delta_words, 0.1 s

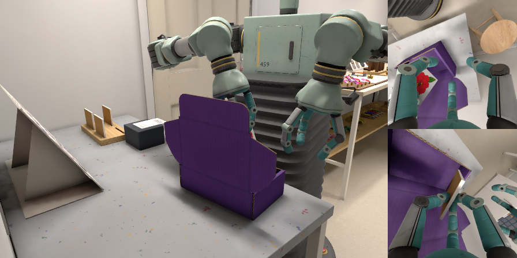R 114 239 664, 27 93 -25, 68 -37 -63, 2, tips 0 -14 146, 6 3 146, -5 4 144. L 237 253 586, -18 98 6, 75 18 -64, 64, tips 0 40 147, 35 -20 147, -35 -20 147. Base. Camera 416, -1 33 94, 100 3 0

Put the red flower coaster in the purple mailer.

R down 21 near 4 tipnear 1 tipright 1 open 1t499518490i488486490m514488488 L right 0 close 1t500500500i500500500m499500500 B500500500
